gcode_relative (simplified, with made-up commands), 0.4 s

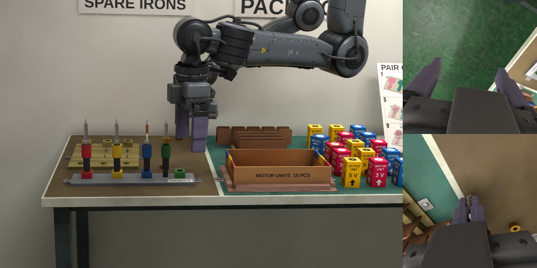R 163 -295 34, 0 0 -100, 90 -44 0, 9. L 383 253 205, 0 0 -100, 0 -100 0, 94. Base. Camera 736 1310 528, -32 -91 -27, -94 33 3

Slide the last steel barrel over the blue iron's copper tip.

T1 G91 G1 X0.9 Y0.8 Z5.4 A0.0 B0.0 C0.0 S5.8
